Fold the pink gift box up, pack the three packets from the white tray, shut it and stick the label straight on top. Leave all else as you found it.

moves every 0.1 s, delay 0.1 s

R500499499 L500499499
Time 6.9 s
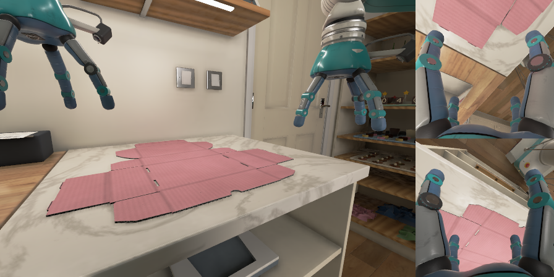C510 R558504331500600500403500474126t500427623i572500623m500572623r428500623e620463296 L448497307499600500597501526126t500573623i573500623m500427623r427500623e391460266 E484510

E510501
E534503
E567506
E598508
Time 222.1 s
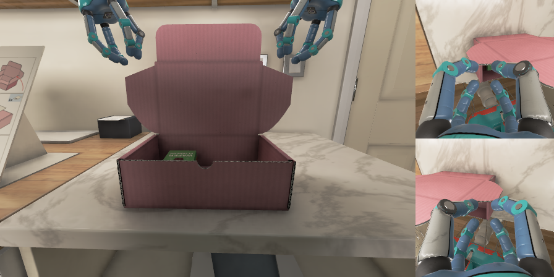C514 R542478343466594501564524427029t500478623i521500623m500521623r479500623e596457286 L460479345535594499569475568030t500522623i521500623m500479623r479500623e398458295 E504514

R499501500 L501500499
R496511500 L504510498500500501500
R494521500 L507520498
R494520500 L507520498
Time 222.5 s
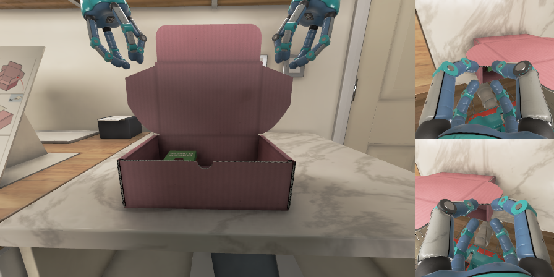C514 R541484343466594501563524427029t500478623i521500623m500521623r479500623e596460286 L461484345534594499569476568030t500522623i521500623m500479623r479500623e398460295 E504514

R496515499 L505515498
R497512498 L503512498
R498511499 L502512499
R498507500 L501507499
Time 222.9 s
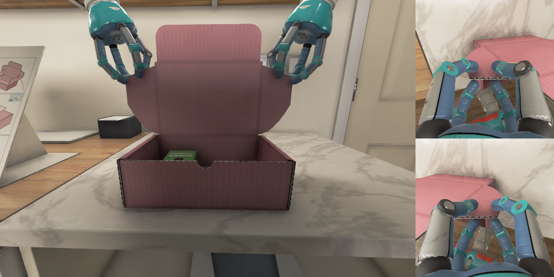C514 R539490343466594501563524427029t500478623i521500623m500521623r479500623e597463287 L463491345534594499569476568030t500522623i521500623m500479623r479500623e397464296 E504514

hold
R500498498 L500498499
hold
R500498499500502501500t500504500i496500500m500497500r504500500 L500498499499498500500t500496500i497500500m500504500r503500500
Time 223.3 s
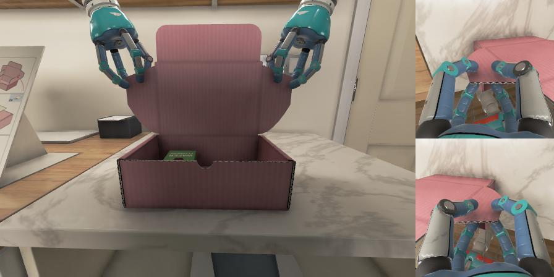C514 R539491343466594501563524427029t500478623i521500623m500521623r479500623e597464287 L463491345534594499569476568030t500522623i521500623m500479623r479500623e397464296 E504514

R500499499496513501500t500505500m500496500 L500498499496487500500t500495500i496500500r504500500
R500499498492525500500t500505500i495500500m500496500r505500500 L500498498493475500500t500495500i496500500m500505500
R499498493495531500500t500505500i495500500m500496500r505500500 L501498493495469500500t500495500i496500500m500505500r504500500
R497497488499532500500t500505500i495500500m500496500r505500500 L501499487498468500500t500495500i496500500m500505500r504500500
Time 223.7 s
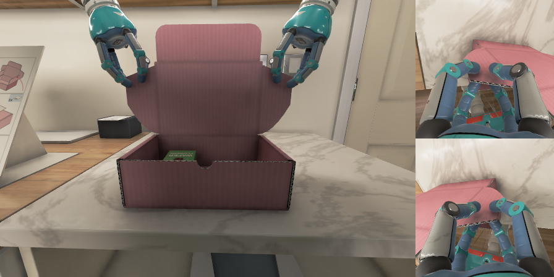C514 R539491342466594506537519409019t500484623i517500623m500517623r483500623e600463285 L463491344534594503544481588019t500516623i517500623m500484623r482500623e395463294 E504514

R496498484501532500500t500505500i495500500m500496500r505500500 L504498483500468500500t500495500i495500500m500505500r504500500
R493498484501533499500t500505500i493500499m500495500r506500500 L506498483501467501500t500495500i495500500m500505500r504500500
R491498485501533499500t500505500i492500499m500495500r507500499 L508498485502467501500t500495500i493500499m500505500r505500500
R489499487502533499500t500505500i490500498m500495500r507500499 L510499486502467501500t500495500i491500498m500505500r505500500
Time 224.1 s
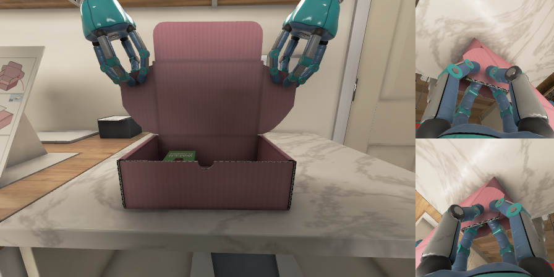C514 R537491337474594523489521403008t500490623i518500626m500512623r487500624e605460282 L465491338527594521497480598007t500510623i518500625m500489623r487500623e390459291 E504514

R487499489501533499500i489500497m500495500r508500499 L513499488501467501500i490500498m500505500r505500500
R486499491500533499500t500500499i488500497m500495500 L514499490500468500500t500500499i490500498m500506500r506500500e516486505
R486499494500533499500i488500497m500495500r508500498 L514499493499468500500t500499499i494500498r503500499
R485499496500533499500t500502499i492500497r505500498 L514499495499467501500t500492496i490500495m500508495r508500495
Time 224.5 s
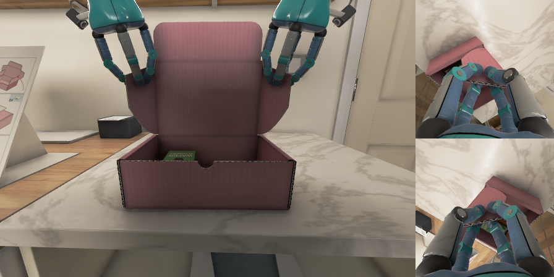C514 R532491333490594534444523420003t500491624i514500626m500507624r490500625e600455283 L470491334513594532451478584003t500510624i513500625m500493624r490500624e396454293 E504514

R485499498500533499500t500508497i487500493m500493496r512500494 L515499497500467501500t500486493i483500490m500514490r515500490
R486499500500531500500t500513493i480500487m500486490r519500488 L514499498500469500500t500483491i479500487m500519486r518500488
R491499500500519500500t500516490i476500484m500481486r523500484 L510499498500481500500i481500488
Rt500515491i479500487 Lt500485491
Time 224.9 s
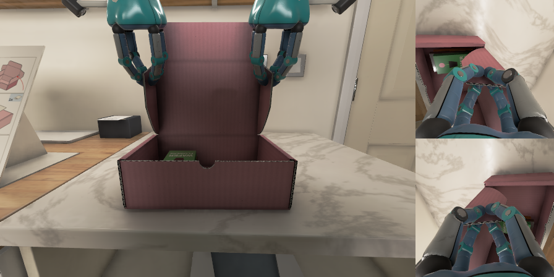C514 R527491333505594535417523449000t500493623i510500624m500506623r492500624e590451286 L474491334498594534421478557000t500508624i510500623m500494623r492500622e406450296 E504514

R499498499500501500500r522500486 Li483501490
hold
R499499498501500500500 L501499498501500500500
R500504491507498502500 L501504490507500498500
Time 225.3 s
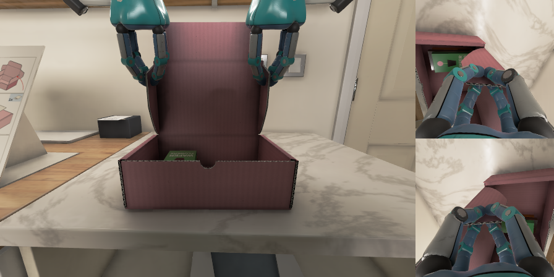C514 R527491333505593535417524450000t500493623i510500624m500506623r492500624e590451286 L474491333497594535421477556000t500507623i510500623m500494623r492500622e406450296 E504514

R501510484513496505500 L501510482513501495500
R502514482515496507500 L501515479514503493500
R501517484515495508500 L500518482514505491500
R501521486514493508500 L499521485513507491500i484501490m499519486r516501490
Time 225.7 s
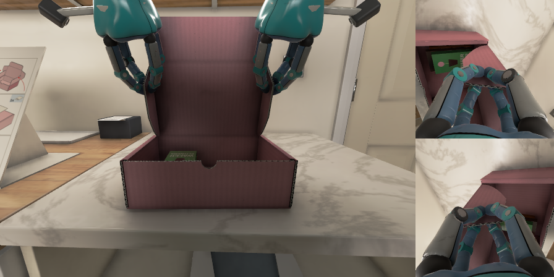C514 R527495327496585553417527451000t500493623i509500624m500507623r492500624e598453284 L474495327506585552420473553000t500507623i510500623m500494623r492500622e400452295 E504514

R502524488512491508500i481500489m499481487 L498524487512509492500
R503528490511489508500e526524490 L497529490511511492500
R503529491510488507500m499480486e525526489 L496530492509512493500
R502519494505492504500m499479486e517517492 L497520495505508496500i484501490m499521485r516501490
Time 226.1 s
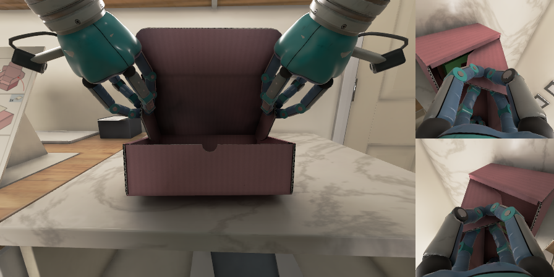C514 R528505322477570568423529444001t500494622i509500624m500508624r492500624e612464279 L474506321527570566425472560001t500507623i509500623m500492623r491500622e387463290 E504514

Rm498479485r522500485 Li485501491m499521485r517501489e495506497
Rt499513493i482500489m498478485 L498506502i485501491m499522485r517501489
Rm498478485 Li485501491m498522485r517501489
Rt499512493m498478485 Li485501491m498522484r517501489
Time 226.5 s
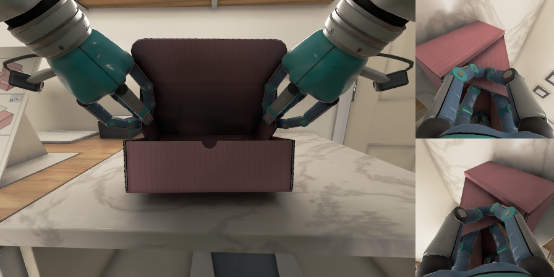C514 R528507321474568568424529442001t500494623i509500624m500508624r492500624e613465278 L474507321529567568427470561002t500507623i509500623m500492624r491500623e386464290 E504514

R499504500t499512492m498478484 L497505502t499486491i485501491m498522484r517501489 B499499500
Rt499512492i482501489m498478484 Lt499486491i485501491m498522484r517501489 B493499500
Ri483501489m498478484r522501485 Lt499486491m498522484 B486499500
Rt499512493i483501490m497478484r522501485 Lt499486491m498522484 B485499497
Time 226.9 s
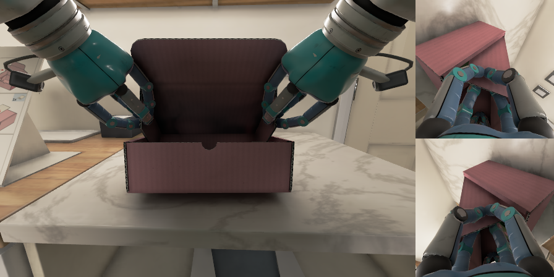C514 R527507321474568568424529442001t500494622i509500624m500508624r492500624e612465278 L474507321529567568427469561001t500507623i509500623m500492624r491500623e386463290 E504514

Rt499512493i483501490m497477484r522501485 Lt499486492i486501492m498522484 B492500495
Rt499512493i483501490m497477484r522501485 Lt499486492m498522484
Rt499512493i483501489m497477483r522501485 Lt499486492m497522484
Rt499512493i483502490m497477483r523501485 Lt499486491m497523483
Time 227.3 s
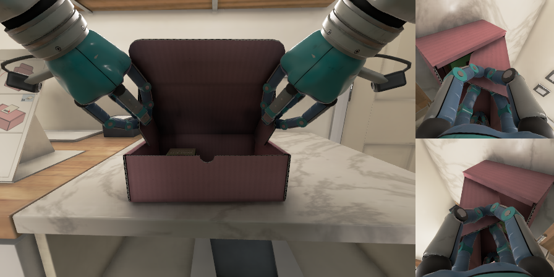C514 R527507321474568568424529442001t500494622i509500624m500508624r491500624e612465278 L473507321529567568427470561002t500507623i510500623m500492624r491500623e386464289 E504514

Rt499512493i483502490m497477483r523502485 Lt499486491m497523483
Rt499512493i483502490m497477483r523502485 Lt499486491m497523483
Rt499511494i484502491m497477483r523502485 Lt499486492m497523483
Rt499511494i484502491m497477483r523502485 Lt499486492m497523483
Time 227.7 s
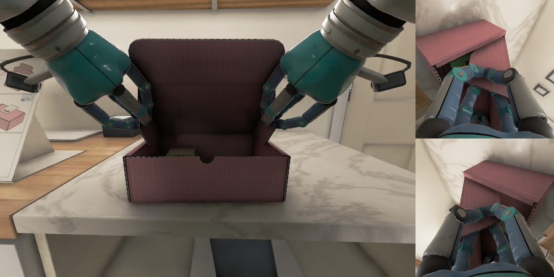C514 R527507321474568568424529442001t500494622i509500624m500508624r491500624e612465279 L473507321529567568426470561002t500507623i510500623m500492624r491500623e386464289 E504514

Rt499511494i484502491m497476483r523502485 Lt499486492i487500493m497523483
Rt499511494i484502491m497476483r523502485 Lt499486492m497523483
R501500501500500500500t499511494i484502491m496476482r523502485 L501499501500500500500t499486492m497523483
Rt499511494i484502491m496476482r523502485 Lt499486492m497523483
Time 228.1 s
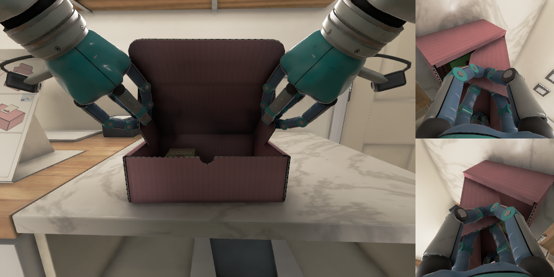C514 R527507321474568569424530442001t500494622i509500624m500508624r492500624e612465279 L473507321529566569426469560002t500507623i510500623m500492624r491500623e386464289 E504514

Rt499511494i485503491m496476482r523502485 L501500501t499486492m497524483
R500500500t499511494i485503492m496476482r523502485 Lt499486491m497524482
Rt499511494i485503492m496476482r523502485 Lt499486491m497524482
R500499500500500500500t499511494i485503492m496476482r523503485 Lt499486491i487500493m496524482
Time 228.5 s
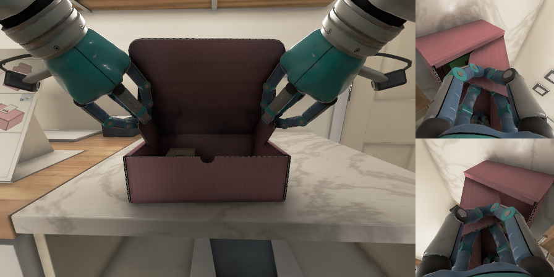C514 R527507321475568569424530442001t500494623i509500624m500508624r492500624e612465279 L473507321529566569426469560001t500507623i510500623m500492624r491500623e386464289 E504514

Rt499511494i485503492m496476481r523503485 Lt499486492m496524482
Rt499511494i485503492m496475481r523503485 Lt499486492m496524482
Rt499511494i486503492m496476481r523503485 Lt499486492m496524482
Rt499508495i489502494m498481487r518502489 Lt499486492i488500494m496524482
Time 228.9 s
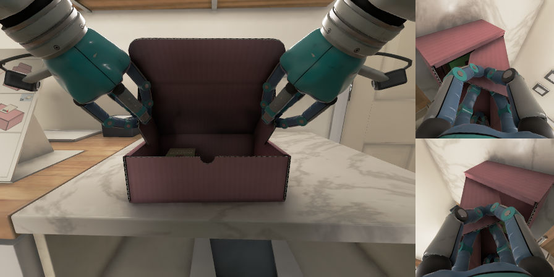C514 R527506321475568569424531443001t500494623i509500624m500508623r492500624e612465279 L473507321529567569426469560001t500507623i510500623m500492624r491500623e386464289 E504514

Rt500503499i496501498m499493496r506501497 Lt499486492m496524482
Rt500499500i501500500m500501500r499500500 Lt499486491m496524481
Rt500498500i502500500m500502500r498500500 Lt499486491m496524481
Rt500497500i503500500m500503500r497500500 Lt499486491m496524481
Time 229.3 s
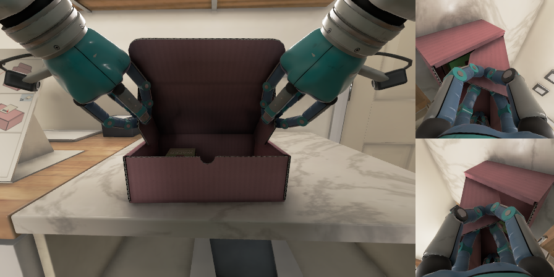C514 R527506321475568569424530443004t500492623i511500624m500510624r490500625e612465279 L473507321529567569426469560001t500507623i510500623m500492624r491500623e386464289 E504514

Rt500496500i505500500m500504500r496500500 Lt499486491m496524481r518500488
Rt500487500i512500499m500512499r488500499 Lt499486491i489500494m496524481
Rt500486499i512500498m500510499r487500498 Lt499486491m496524481
Rt500491500i511500499m500507500r487500498 Lt498486492m496524481
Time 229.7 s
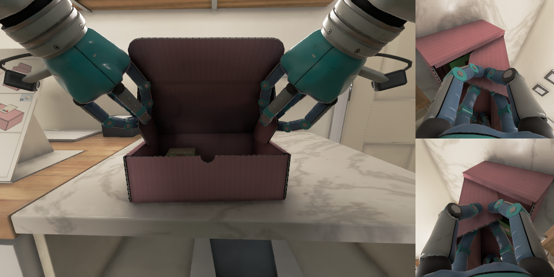C514 R527507321475568569424530442020t500483623i518500623m500516623r485500624e612465279 L473507321528567569426470560002t500507623i510500623m500492623r491500623e386464289 E504514

Rt500498500i507500499 Lt498486492i489499495m496524481
Ri500500501r493500499 Lt498486492m496524481
Rt500502500i497500501r496500500 Lt498486492m496524481
Ri496500501r498500501 Lt498486492i489499495m496524481
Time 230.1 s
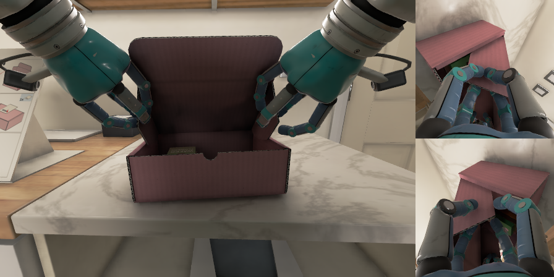C514 R527507321475568569424530442029t500478623i525500623m500521623r475500621e612465279 L473506321528567569426470560002t500507623i510500623m500492623r491500623e386463289 E504514

Ri497500500r500500501 Lt498486492i489499495m496524481
R500498498499500501500r501500501 Lt498486492i489499495m496525481
R501496490492501504500r502500501 Lt498486492i489499495m496525481
R502494481485502506500r502500501 Lt498486492i489499495m497525481
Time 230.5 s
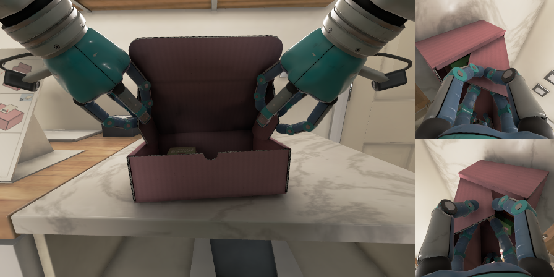C514 R527506320473570566423525441028t500480623i522500623m500521623r475500623e613465278 L473507321528567569426470560001t500507623i510500623m500492624r491500623e386463289 E504514

R503493479483501506500r503500501 Lt498486492i489499495m497525481
R504493480483499507500r503500500 Lt498486492i489499495m497525481
R505492482483496507500 Lt498486492i489499495m497525481
R505492484485494507500 Lt498486492i489499495m497525481
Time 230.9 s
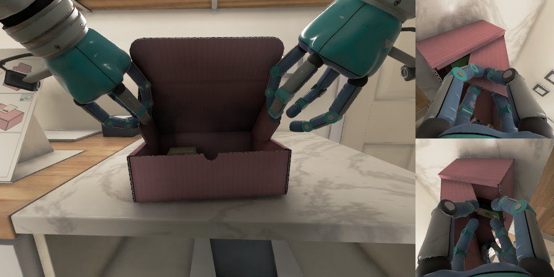C514 R528504310464582545423501437028t500480623i521500623m500521623r478500623e618462273 L473507321528567569426469560001t500507623i510500623m500492624r491500623e386464289 E504514

R503494491491496505500 Lt498486492i489499495m497525481
R501497497e504497496 Lt498486492i489499495m497525481r518499489
Lt498486492i489499495m497525481r518499489
Lt498486492i489499495m497525481r518499489
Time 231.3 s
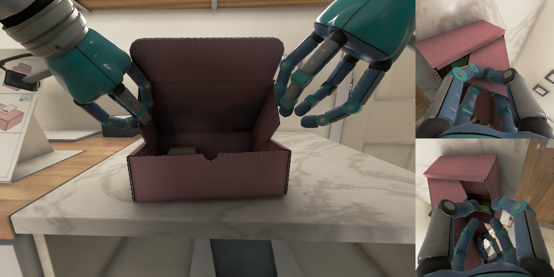C514 R529502308459583537425493434028t500480623i521500623m500521623r479500623e621462271 L473507321528567569426469560001t500507623i510500623m500492624r491500623e386464289 E504514

Lt498486492i489499495m497525481r518499489
Lt498486492i489499495m497525481r518499489
Lt498486492i489499495m497525481r518499489
R499500500 Lt498486492i489499495m497525481r518499488
Lt498486491i490499495m497525481r518499488
Lt498486491i490499495m497525481r518499488
Lt498486492i490499495m497525481r518499489
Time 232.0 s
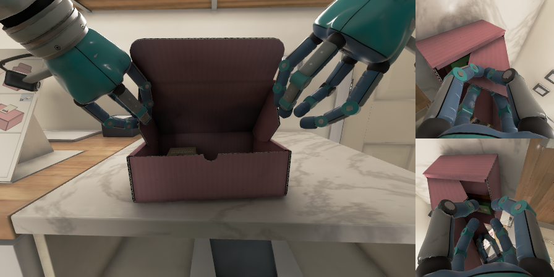C514 R529503308459583538425493434028t500480623i521500623m500521623r479500623e621462271 L473507321528567569426469560001t500507623i510500623m500492624r491500623e386464289 E504514

Lt498486492i490499495m497525481r518499488
R512490497501493495500t500504501i495500500m500495500r505500500 Lt498486492i490499495m497525481r518499488
R532474494503480487500 Lt498486492i490499495m497525481r518499488
R533460492506471482500t500502499i496500498m500495498r504500498 Lt498486492i490499495m497525481r518499488
R513453490507467479500t500509496i487500494m500486494r513500494 Lt498486492i490499495m497525481r518499488
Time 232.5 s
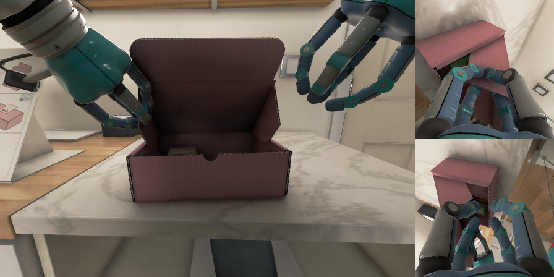C514 R538496306463587533439504421021t500483624i518500623m500517624r482500623e624458266 L473507321528567569426469560001t500507623i510500623m500492624r491500623e386464289 E504514

R492453491507465477500t500501500i499500500m500499500r501500500 Lt498486492i490499495m497525481r518499488
R481458493508465477500 Lt498486492i490499495m497525481r518499488
R472467496508465477500 Lt498486492i490499495m497525481r518499488
R460476500506465477500 Lt498486492i490499495m497525481r518499488
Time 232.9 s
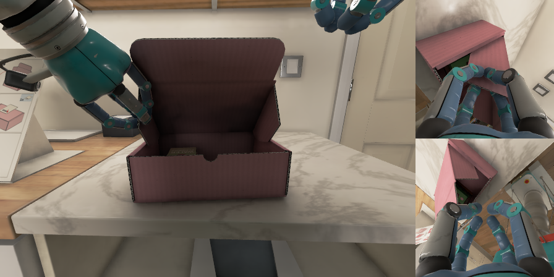C514 R532476302481594527500528404016t500485623i515500623m500515623r485500622e610444273 L473507321528567569426469560001t500507623i510500623m500492624r491500623e386464289 E504514

R450485504505465479500 Lt498486492i490499495m497525481r518499488
R446493507505466481500 Lt498486492i490499495m497525481r518499488
R448503514504469483500 Lt498486492i490499495m497525481r518499488
R449514524502471486500 Lt497486492i490499495m497525481r518499488
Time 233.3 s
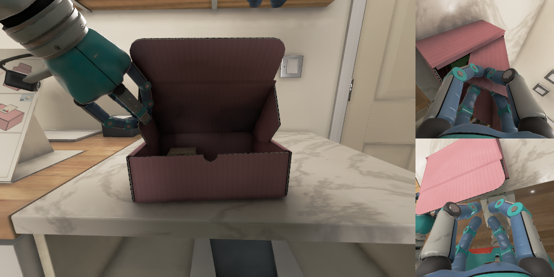C514 R513472305495596527549526417018t500484623i516500623m500515623r484500623e589438281 L473507321528567569426469560001t500507623i510500623m500492624r491500623e386464289 E504514

R461516523501479490500 Lt497486492i490499495m497525481r518499488
R482508511501490496500 Lt497486492i490499495m497525481r518498488
Lt497486492i490499495m497525481r518498488
Lt497486492i490499495m497525481r518498488
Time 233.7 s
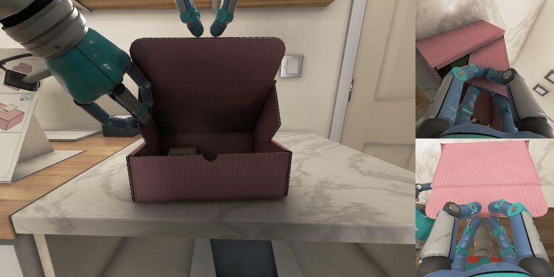C514 R500477313501596527571519432018t500484623i516500623m500515623r484500623e569440286 L473507321528567569426469560001t500507623i510500623m500492624r491500623e386464289 E504514

R500499500 Lt497486492i490499495m497525481r518498488
R500500499 Lt497486492i490499495m497525481r518498488
R502502497500499501500 Lt497486492i490499495m497525481r518498488
R503504495 Lt497486492i490499495m497525481r518498488
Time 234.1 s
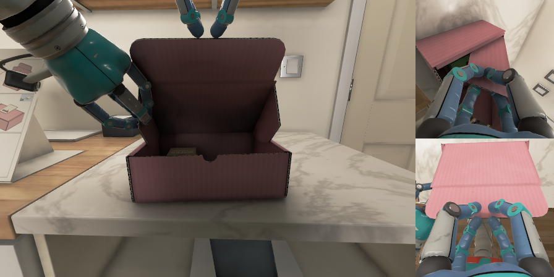C514 R500477312500596528571519432018t500484623i516500623m500515623r484500623e570441286 L473507321528567569426469560001t500507623i510500623m500492624r491500623e386464289 E504514

R502505494500499500500 Lt497486492i490499495m497525481r518498488
R501505494500499500500 Lt497486492i490499495m497525481r518498488
R501506494m500502501 Lt497486492i490499495m497525481r518498488
R501507494r499500501 Lt497487492i490499495m497525481r518498488
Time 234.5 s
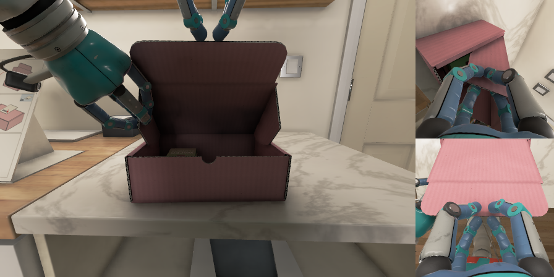C514 R501479310499596528572520433015t500484623i516500623m500513622r485500622e572441286 L473507321528566569427468560001t500507623i510500623m500492624r491500623e386464290 E504514

R500507494m500506503 Lt497487492i490499495m497525481r518498488
R499504496m500504502 Lt497487492i490499495m497525481r518498488
R500501497m500501500 Lt497487492i490499495m497525481r518498488
Ri499500500 Lt497487492i490499495m497525481r518498488
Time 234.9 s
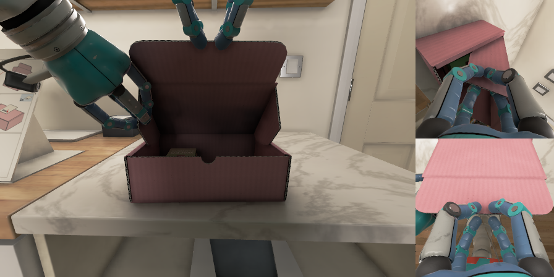C514 R501482308499596528572520433019t500484623i517500623m500517624r484500623e572442286 L473507321529566569427468560001t500507623i510500623m500492624r491500623e386464289 E504514

Lt497487492i490499495m497525481r518498488
Lt497487492i490499495m497525481r518498488
R500499499i499500500m500495500r505500500 Lt497487492i490499495m497525481r518498488
Ri501500500 Lt497487492i490499495m497525481r518498488
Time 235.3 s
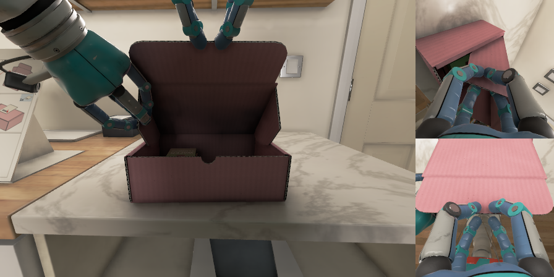C514 R501482308499596528572520434018t500484623i517500623m500515623r485500623e572442286 L473507320529566570427468560001t500507623i510500623m500492624r491500623e386464289 E504514

R500499500i500500499m500495500r505500500 Lt497487492i490499495m497525481r518498488
R500501502t500505498i492500497m500494497r506500497 Lt497487492i490499495m497525481r518498488
R500502502t500507497i490500496m500493496r507500496 Lt497487492i490499495m497525481r518498488
Lt497487492i490499495m497525481r518498488
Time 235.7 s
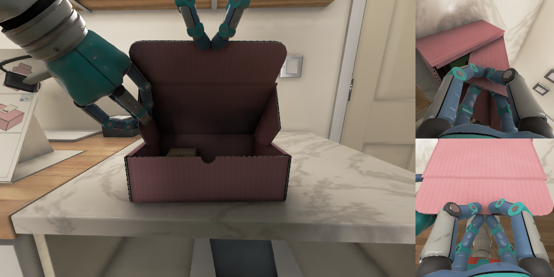C514 R501482309499596528572520433009t500487622i515500622m500509622r491500622e572443286 L473507321529566569427468560001t500507623i510500623m500492624r491500623e386464289 E504514

Rm500496497r505500497 Lt497487492i490499495m497525481r518498488
Rt500505497i490500496m500495496r506500496 Lt497487492i490499495m497525481r518498488
Rt500506497i489500495m500493496r507500496 Lt497487492i490499495m497525481r518498488
Rt500507497i488500495m500492496r508500495 Lt499493497i495499498m498514492r510499495
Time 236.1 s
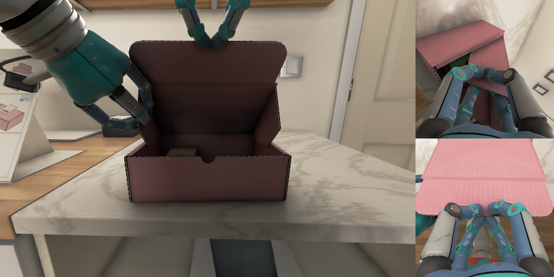C514 R501482309499596528572520433008t500487622i515500622m500509621r491500621e572443286 L473507321529566569427468560001t500507623i510500623m500492624r491500623e386464289 E504514

Rt500507496i487500494m500491495r509500494 Lt500500501i499500500m500501500r501500500
Rt500508496i486500493m500490494r511500494 Lt500502500i502500500m500499500r499500500
Rt500509495i485500492m500489493r512500493 Lt500503500i503500500m500497500r497500500
Rt500509495i484500491m500487492r513500492 Lt500503499i504500500m500497499r496500499
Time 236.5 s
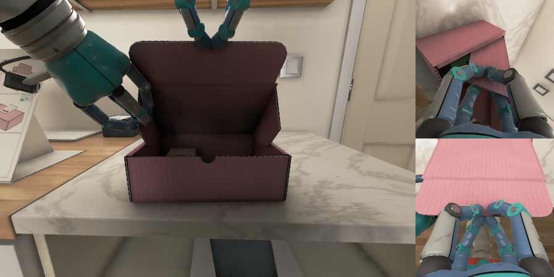C514 R501482309499596528572520433007t500488622i514500622m500509621r491500621e572443286 L473507320529567569427469561005t500509624i512500623m500491624r490500624e386464289 E504514

Rt500510494i483500490r514500491 Lt500508499i508500500m500491499r492500499
Lt500512499i512500499m500489499r487500499
Rt500507496i487500493m500489494r511500493 Lt500509500i512500500m500491500r486500500
Rm500490494 Lt500504500i504500500m500495500r488500500
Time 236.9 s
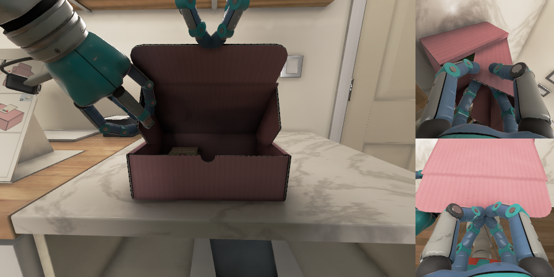C514 R501482309499596528572520433002t500492619i510500620m500507620r493500620e572443286 L473508321529567568427470561026t500520623i522500623m500481623r481500622e385464289 E504514

R500500499t500506497i488500494m500488493r511500493 Li499500501r490500501
Ri487500493m500487492r513500492 Li497500500
Rt500507496i486500492m500486491r514500491
Rt500508496i485500491m500485490r515500490 Lr495500501
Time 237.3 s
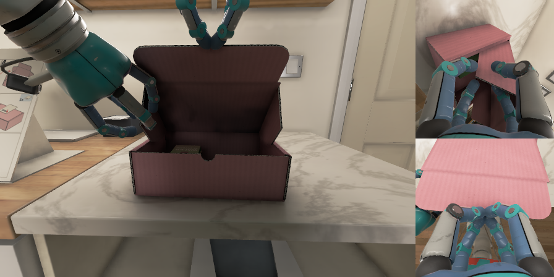C514 R501482309499596528572520433002t500492619i509500620m500507621r493500620e572443286 L473508321529567568427470561029t500521623i522500623m500479623r476500622e385464289 E504514

Rt500509495i484500490m500484488r516500488 Li499500500r496500501
Rt500510494i483500489m500483487r517500487 L500496491494498497500r497500501
Ri482500488m500482486r518500486 L501494477483493493500r498500501
R500500498t500511493i481500487m500481485r519500485 L499492469476495491500r499500501
